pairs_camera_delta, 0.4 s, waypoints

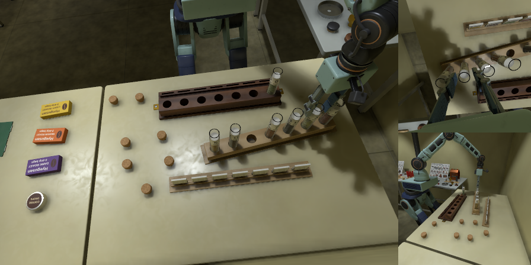R 343 -72 656, 7 43 90, -97 24 -3, 46. Base. Camera 728, -8 -44 -90

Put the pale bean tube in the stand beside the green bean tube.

position x=+0 y=+0 z=+0 rotation rx=-0.1 ry=+0.1 rz=+0.0 grip=-40
